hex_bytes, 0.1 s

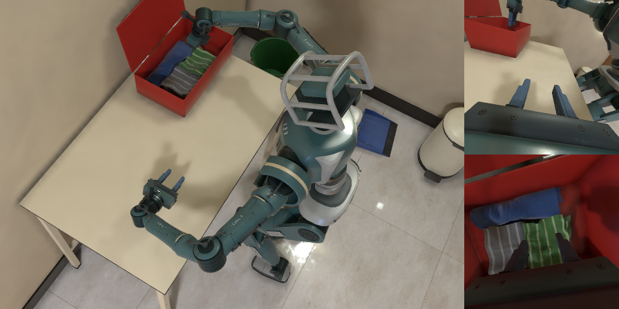R -40 1642 1354, -17 98 12, 51 -2 86, 55. L -87 1655 785, 47 28 83, 87 1 -49, 45. Base. Camera 1758, 6 88 47, 100 -7 0

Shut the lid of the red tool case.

8007CB75380F8127E47F1800800800800800800966800800800
